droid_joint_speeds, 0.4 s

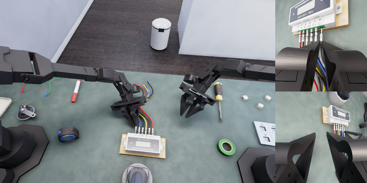R joints 38 11 113 44 75 10, 235 -159 97, -55 42 -72, 0 87 50, 24. L joints 54 31 96 50 65 18, 207 29 28, -57 -39 -72, 1 88 -48, 4. Camera -69 -4 627, 59 6 -80, 10 -99 1

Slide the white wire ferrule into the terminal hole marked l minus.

[0.00, 0.00, 0.00, 0.00, 0.00, 0.00, 0.64, 0.03, -0.03, 0.05, 0.02, -0.04, 0.00, 1.00]
